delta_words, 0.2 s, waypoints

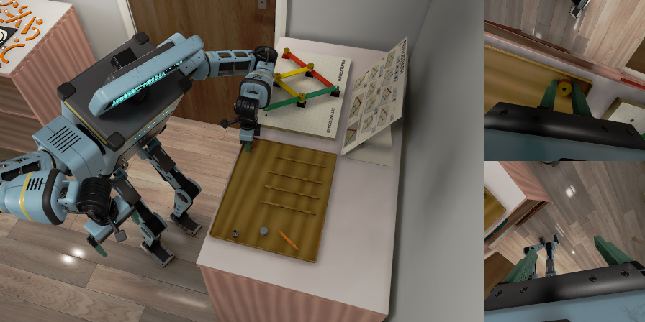R -374 1003 494, 0 100 0, -62 0 -78, 110. L -21 1218 973, 0 100 0, 16 0 99, 27. Base. Camera 1239, -3 80 59, 100 4 0

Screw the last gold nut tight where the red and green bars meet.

L right 2 up 29 away 2 ccw 1 close 6 B500500500
